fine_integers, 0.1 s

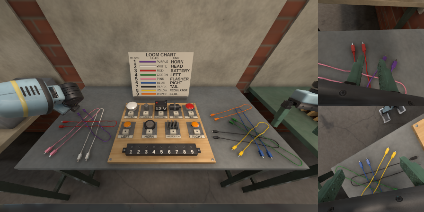R 391 -472 236, -28 8 -96, 30 95 -1, 110. L 580 503 121, 22 66 -72, 95 -31 0, 28. Base. Head 0 45. Camera 183 0 543, 71 0 -70, 0 -100 0
39062,-47172,23595,-4312,-28167,-563,11000,58028,50325,12097,-20753,-15033,-8479,2760,0,0,0,0,7783

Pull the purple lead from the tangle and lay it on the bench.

39071,-47199,23577,-4312,-28171,-561,11000,59632,50382,9764,-22543,-12588,-9726,2759,1,-10,-2,0,7776
